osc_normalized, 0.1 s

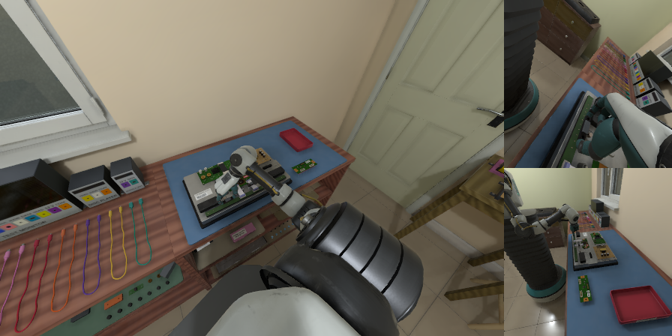R 408 -281 92, 0 0 -100, 25 97 0, 29, tips 14 17 124, 15 76 125, 6 46 62, -10 43 56, -22 42 50. Base. Head -46 46. Camera 51 -61 713, 48 -50 -72, -72 -70 0

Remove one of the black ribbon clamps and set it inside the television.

[0.002, -0.006, -0.027, 0.000, 0.000, 0.000, 0.72, 0.000, -0.006, 0.000, 0.002, 0.007, 0.000, 0.000, 0.000, 0.000, 0.000, 0.000, 0.000, 0.000, 0.000, 0.000, 0.000, 0.000, 0.000, 0.000, 0.000]
